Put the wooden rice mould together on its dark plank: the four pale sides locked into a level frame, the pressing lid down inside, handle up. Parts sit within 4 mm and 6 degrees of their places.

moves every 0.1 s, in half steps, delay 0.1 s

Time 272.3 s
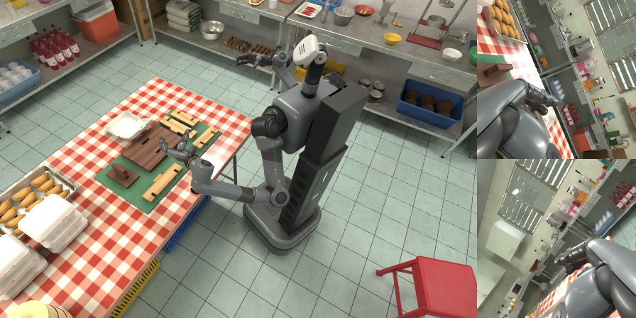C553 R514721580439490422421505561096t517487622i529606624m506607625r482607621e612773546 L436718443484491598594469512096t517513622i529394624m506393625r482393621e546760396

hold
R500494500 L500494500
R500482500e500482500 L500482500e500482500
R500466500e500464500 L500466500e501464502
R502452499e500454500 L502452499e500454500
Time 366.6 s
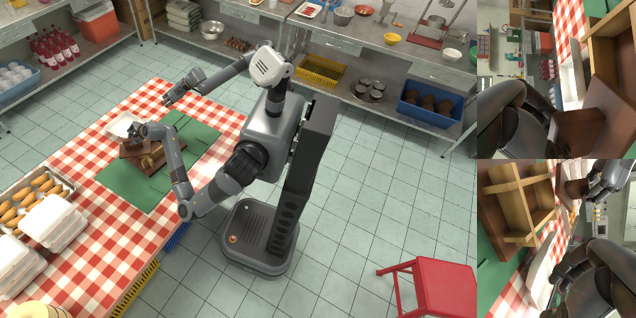C553 R414746527445573541441500419033t517522623i526572625m506572625r487541567e536689553 L383743458432570480528500404016t517470623i525438624m506438624r486458557e460743373

L530500540498460501500
L530500540500462500500
L530500540500462500500e500492567
L532504539498462501500e486480557
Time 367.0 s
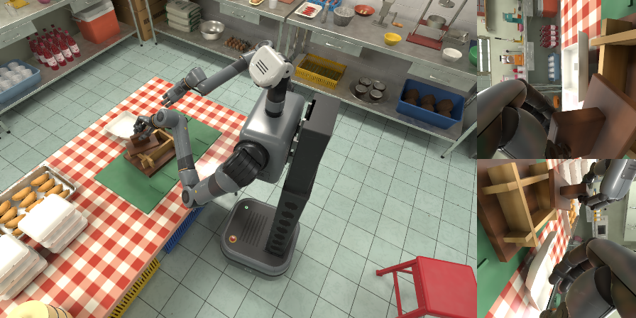C553 R414746527445573541441500420033t517522623i526572625m506572625r487541567e536689553 L389744465439570464551500414016t517470623i525438624m506438624r486458557e462744385

L530512540498462501500e474468549
L527518537500464500500e474464547
L522518531500468500500e482470543
L517516522500476500500e495482537
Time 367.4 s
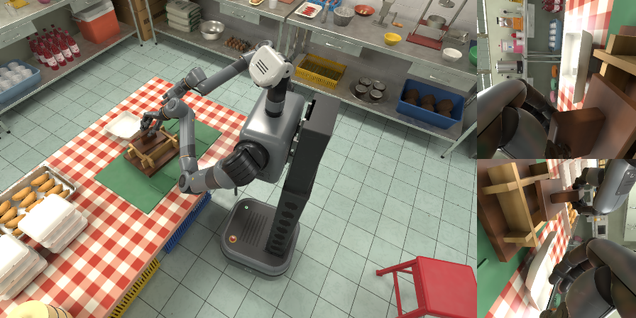C553 R414746527445573541441500419033t517522623i526572625m506572625r487541567e536689553 L396747473452570447575501434016t517470623i525438624m506438624r486458557e457736399

L511508512500488500500
L505502503500496500500
hold
hold
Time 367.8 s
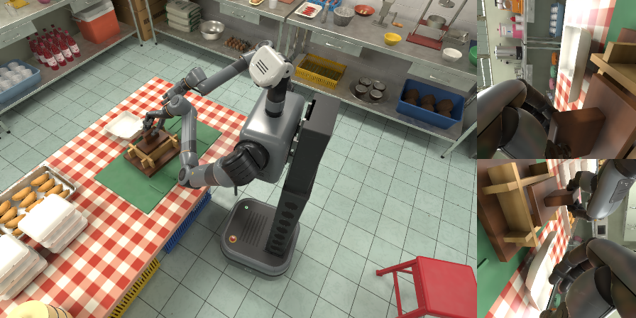C553 R414746527445572541441500419033t517522623i526572625m506572625r487541567e536689553 L397749474455570444579501438016t517470623i525438624m506438624r486458557e457735402

L497500500502502499500
L493504501500504497500
L494508500
L497510500
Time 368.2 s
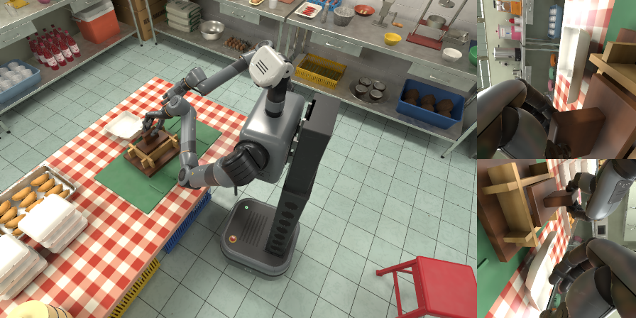C553 R414746527445573541441500419033t517522623i526572625m506572625r487541567e536689553 L396750474455570445577500437016t517470623i525438624m506438624r486458557e457735402

L500514500500502500500
L501518502
L500526500
L500532500
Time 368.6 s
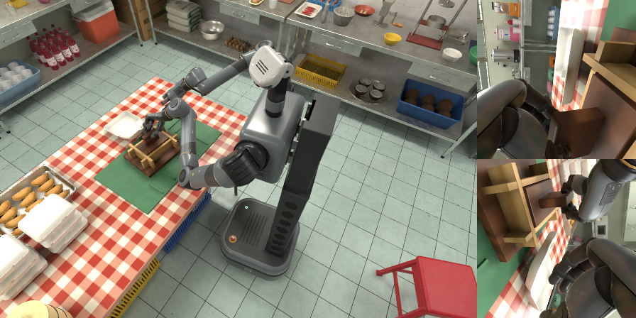C553 R414746527445573541441500419033t517522623i526572625m506572625r487541567e536689553 L396753475455570445577500436016t517470623i525438624m506438624r486458557e458736401

L502534499
L502534499
L502530499
L502528499
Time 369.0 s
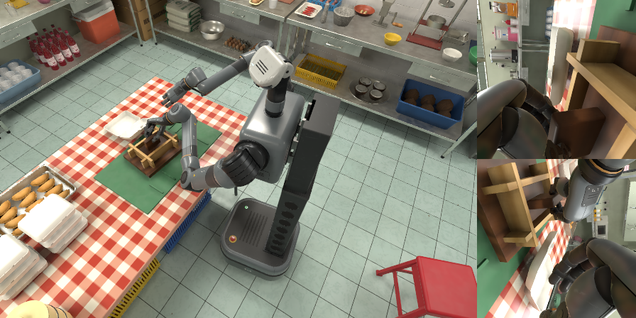C553 R414746527445573541441500419033t517522623i526572625m506572625r487541567e536689553 L396761474455570445577500436016t517470623i525438624m506438624r486458557e459738400

L501520502
L501512502
L500504500
hold
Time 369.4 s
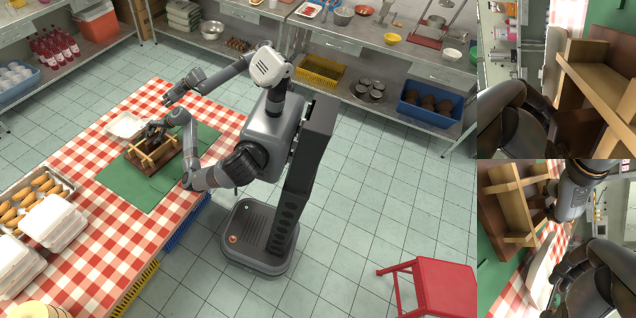C553 R414746527445572541441500419033t517522623i526572625m506572625r487541567e536689553 L396764475454570445577500436016t517470623i525438624m506438624r486458557e460739400

L500504500
hold
Lt502478493i499512496m500511495
Lt501492498i500504499m500504499
L500502500t500501500i500499500m500499500
Lt500501500i500499500m500499500
L500500500t500501500i500498500m500498500
Lt500501500i500498500m500498500
Lt500505500i501494500m500494500r500501502
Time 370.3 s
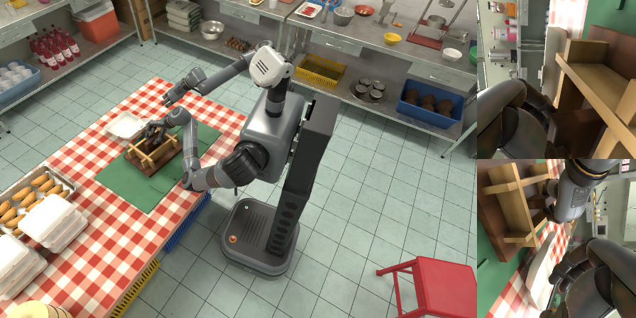C553 R414746527445572541441500419033t517522623i526572625m506572625r487541567e536689553 L396764475455570445577500436021t517473623i525436625m506436624r486458557e460739400

Lt500509500i501491500m500491500r500501505
Lt500507500r500502506
L500496500t500503500r500501506
L501490502r500500505
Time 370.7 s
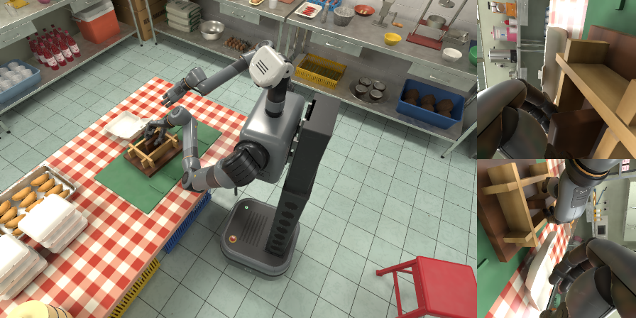C553 R414746527445572541441500419033t517522623i526572625m506572625r487541567e536689553 L396764475455570445577500436036t516480623i526427625m506428625r487459561e460739400

L504476505r500500503
L509460508r500500502
L515444502
L520438493
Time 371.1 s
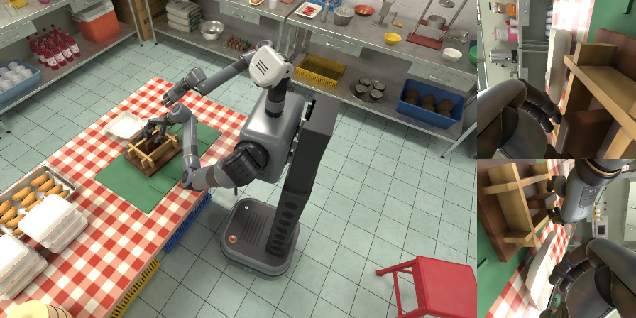C553 R414746527445572541441500419033t517522623i526572625m506572625r487541567e536689553 L398758476454570445577500436038t516481623i526426625m506426625r487460566e459737401

L527440471e493500480
L536446450
L541452435
L540456427
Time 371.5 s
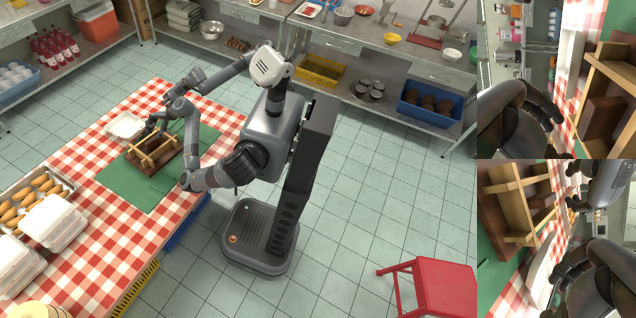C553 R414746528445573541441500419033t517522623i526572625m506572625r487541567e536689553 L403747470454570446577500436038t516481623i526426625m506426625r487460567e459738397

L535464437
L529472451
L516486473
hold
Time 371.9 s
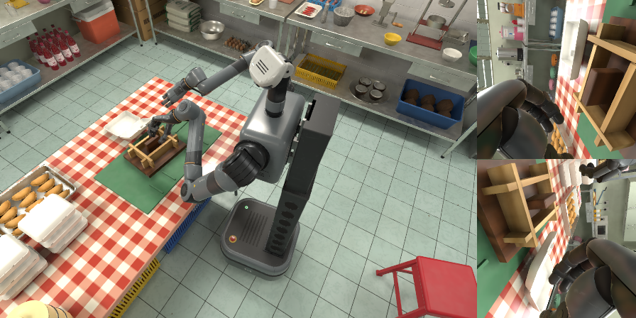C553 R414746527445572541441500419033t517522623i526572625m506572625r487541567e536689553 L411738456454570446577500436038t516481623i526426625m506426625r487460567e460742388

L500500500
hold
hold
hold
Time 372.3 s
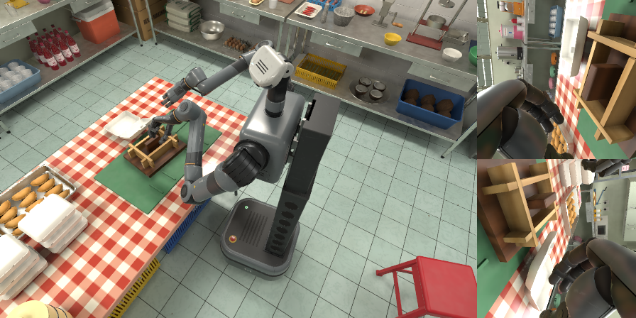C553 R414746527445572541441500419033t517522623i526572625m506572625r487541567e536689553 L411738456455570445577500436038t516481623i526426625m506426625r487460567e460742388

hold
hold
hold
hold
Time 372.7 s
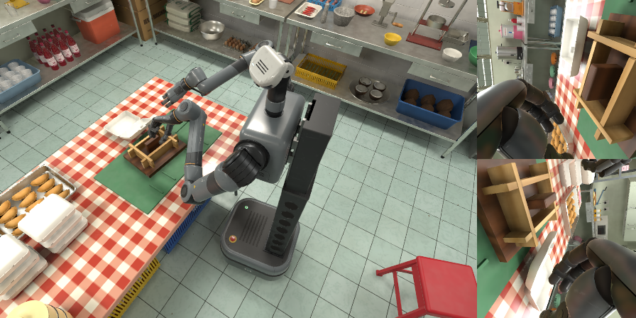C553 R414746527445572541441500419033t517522623i526572625m506572625r487541567e536689553 L411738456455570445577500436038t516481623i526426625m506426625r487460567e460742388

hold
hold
hold
hold
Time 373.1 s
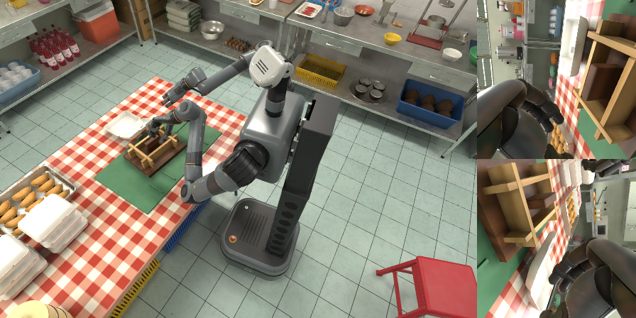C553 R414746527445572541441500419033t517522623i526572625m506572625r487541567e536689553 L411738456455570445577500436038t516481623i526426625m506426625r487460567e460742388

done
